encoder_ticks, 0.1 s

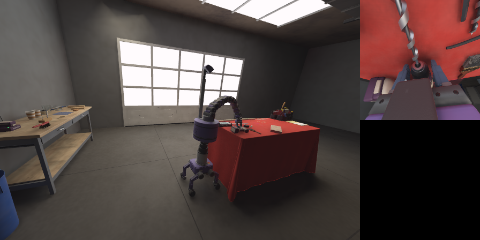R joints -13 21 1 17 -33 20 -52, 605 -20 27, -7 -48 -87, 99 -13 -1, 56. Torso joints 172. Base. Camera -894 -1394 624, 32 90 -28, 94 -32 5
1905,2290,2060,2244,1676,2281,1452,56,172,0,0,2048

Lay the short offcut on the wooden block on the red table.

1904,2289,2060,2244,1678,2282,1451,56,172,0,0,2048
